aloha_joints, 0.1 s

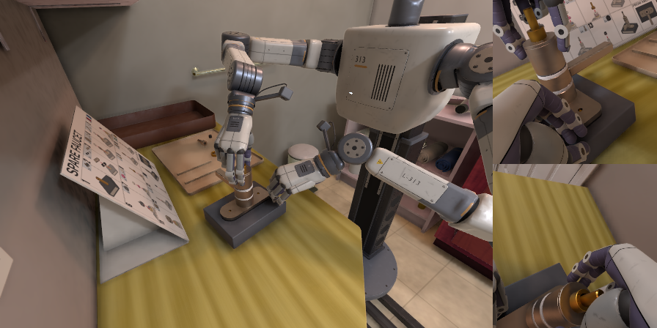R joints 100 28 -101 98 78 -52 36, 573 2 1001, -1 0 -100, 75 66 -1, 50, tips 15 14 124, 24 80 126, 6 79 126, -10 41 66, -22 40 59. L joints 37 40 -58 127 21 -61 68, 479 20 912, 14 -43 -89, -95 21 -25, 5, tips 15 -37 124, 21 -57 125, 4 -57 126, -12 -57 121, -28 -59 109. Torso joints 685. Base. Camera 781 407 1314, -40 -74 -54, -86 51 -6
[0.648, 0.690, -1.014, 2.223, 0.363, -1.071, 1.184, 0.05, 0.015, -0.037, 0.124, 0.021, -0.057, 0.125, 0.004, -0.057, 0.126, -0.012, -0.057, 0.121, -0.028, -0.059, 0.109, 1.739, 0.486, -1.755, 1.710, 1.354, -0.901, 0.625, 0.53, 0.015, 0.014, 0.124, 0.024, 0.080, 0.126, 0.006, 0.079, 0.126, -0.010, 0.041, 0.066, -0.022, 0.040, 0.059, 0.685, 0.000, 0.000, 0.000]

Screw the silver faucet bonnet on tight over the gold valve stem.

[0.641, 0.692, -1.018, 2.203, 0.378, -1.053, 1.182, 0.05, 0.015, -0.037, 0.125, 0.021, -0.057, 0.126, 0.004, -0.057, 0.126, -0.014, -0.060, 0.124, -0.028, -0.059, 0.109, 1.651, 0.496, -1.656, 1.574, 1.681, -0.886, -0.039, 0.52, 0.015, 0.014, 0.124, 0.024, 0.079, 0.126, 0.006, 0.080, 0.126, -0.010, 0.041, 0.066, -0.021, 0.039, 0.060, 0.684, 0.000, 0.000, 0.000]
